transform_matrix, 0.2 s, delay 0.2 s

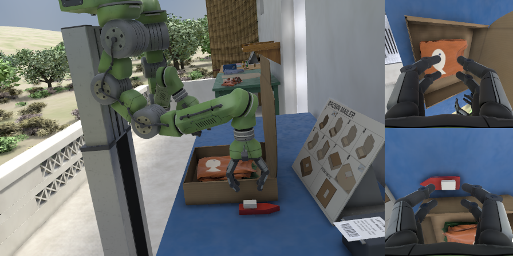R 414 -286 93, 0 0 -100, -100 3 0, 50, tips 19 -34 146, 18 33 146, -18 33 146, -18 -33 146. L 262 48 186, 47 0 -88, 88 1 47, 30, tips 18 23 147, 18 -23 146, -18 -23 146, -18 23 146. Base. Camera 397 -1215 544, -14 95 -26, 99 11 -12
right matrix: -0.033 -0.999 0.000 0.414 -0.999 0.033 0.000 -0.286 0.000 0.000 -1.000 0.093; gripper: 0.050; thumb: 0.019 -0.034 0.146; index: 0.018 0.033 0.146; middle: -0.018 0.033 0.146; ring: -0.018 -0.033 0.146
left matrix: -0.005 0.883 0.470 0.262 1.000 0.006 0.000 0.048 -0.002 0.470 -0.883 0.186; gripper: 0.030; thumb: 0.018 0.023 0.147; index: 0.018 -0.023 0.146; middle: -0.018 -0.023 0.146; ring: -0.018 0.023 0.146
base: 0.000 0.000 0.000

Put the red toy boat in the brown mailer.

right matrix: -0.030 -1.000 0.000 0.416 -1.000 0.030 0.002 -0.267 -0.002 0.000 -1.000 0.054; gripper: 0.053; thumb: 0.019 -0.035 0.146; index: 0.018 0.035 0.146; middle: -0.018 0.035 0.146; ring: -0.018 -0.035 0.146
left matrix: -0.005 0.882 0.470 0.262 1.000 0.005 0.001 0.048 -0.001 0.470 -0.882 0.186
